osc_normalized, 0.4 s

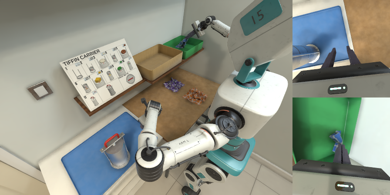R 712 -545 418, 73 -2 -68, 68 -1 73, 3. L 435 301 156, 34 -2 -94, -6 -100 0, 46. Base. Camera 30 641 900, 54 -49 -69, -70 -71 -5

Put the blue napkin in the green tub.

[-0.147, -0.003, -0.180, 0.005, 0.207, 0.016, 0.95, 0.000, 0.000, 0.000, 0.000, 0.000, 0.000, 0.29, 0.000, 0.000, 0.000]
